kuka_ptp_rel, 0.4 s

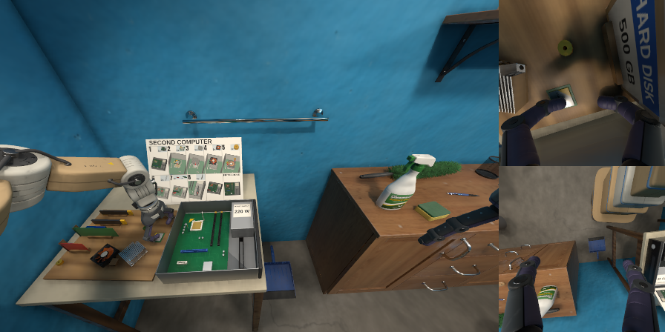R joints 158 49 -134 122 -81 39 59, 299 -364 1109, 0 0 -100, 0 100 0, 126, tips 0 -74 146, 0 74 147. L joints 91 38 -126 74 -55 9 -62, 434 387 795, 0 0 -100, 98 -19 0, 43, tips 0 30 130, 0 -30 130. Torso joints 511. Base. Camera 107 10 1394, 79 9 -61, 11 -99 0

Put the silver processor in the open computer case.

R: PTP_REL {A1 0.05, A2 0.04, A3 0.01, A4 0.07, A5 -0.02, A6 0.01, A7 0.04}
L: PTP_REL {A1 1.55, A2 1.20, A3 0.33, A4 2.50, A5 -1.22, A6 -0.53, A7 0.65}
L: GRIP(43.0)
L: SET_index({index_x 0.0, index_y -0.4, index_z 1.0})
